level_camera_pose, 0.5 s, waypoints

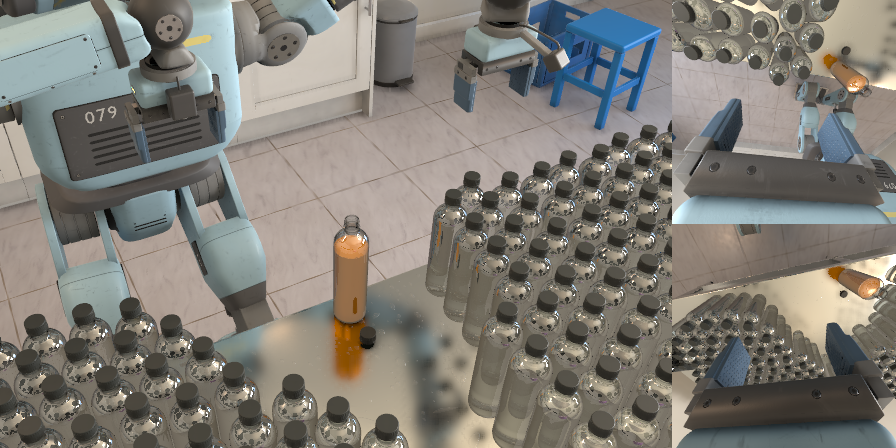R -208 538 817, 0 100 0, 89 0 46, 94. L 242 553 971, 0 100 0, -89 0 -46, 94. Camera 951, 0 64 76, 100 -1 0
R448634454500600500589500546094 L560638493500600500411500454094

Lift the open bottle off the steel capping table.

R448634454502600509591495540094 L559641490500600500414500449050
